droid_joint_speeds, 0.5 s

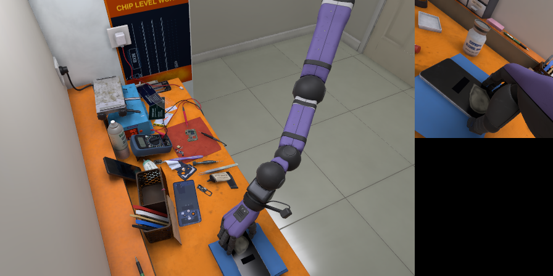R joints -41 41 45 21 -46 17, 574 432 22, 1 16 -99, 99 13 3, 68, tips 15 6 123, 21 90 123, 4 88 123, -12 86 120, -28 82 106. Torso joints 245. Base. Camera 809 706 877, -29 -60 -74, -90 43 0

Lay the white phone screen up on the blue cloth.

[0.00, 0.01, -0.02, 0.01, 0.00, -0.01, 0.00, -0.006, -0.120, 0.022, 0.001, 0.075, -0.007, -0.001, 0.063, 0.002, -0.001, 0.044, -0.002, -0.001, 0.032, -0.014, 0.000, 0.000, 0.000, 0.000]
